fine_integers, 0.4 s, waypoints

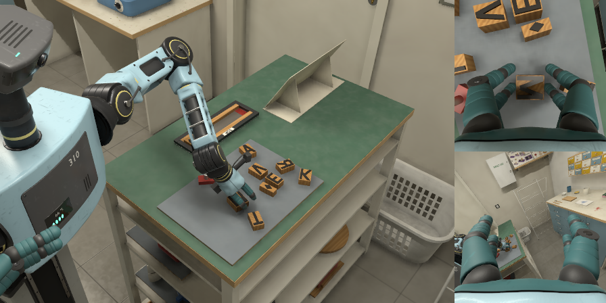R 368 -274 550, 66 75 -10, 68 -65 -34, 112, tips 19 -66 131, 19 66 131, -19 66 131, -19 -66 131. L 345 403 41, 27 39 -88, 83 -56 0, 45, tips 18 31 131, 19 -30 131, -19 -32 131, -19 32 131. Base. Camera 659 -486 1032, -28 70 -66, 93 37 0
36808,-27440,55039,-18382,-4661,-14166,11170,1857,-6584,13116,1857,6569,13121,-1857,6569,13121,-1857,-6569,13122,34548,40263,4141,-25131,-13308,-6309,4480,1817,3083,13131,1857,-3017,13101,-1857,-3202,13141,-1857,3182,13124,0,0,0

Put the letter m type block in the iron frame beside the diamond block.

36810,-27437,55041,-18375,-4669,-14176,11170,1857,-6583,13117,1857,6567,13123,-1857,6567,13123,-1857,-6567,13123,33909,40969,8293,-25128,-13390,-6315,4535,1820,3107,13133,1857,-3037,13111,-1857,-2906,13043,-1857,2775,13125,-2,-4,-2
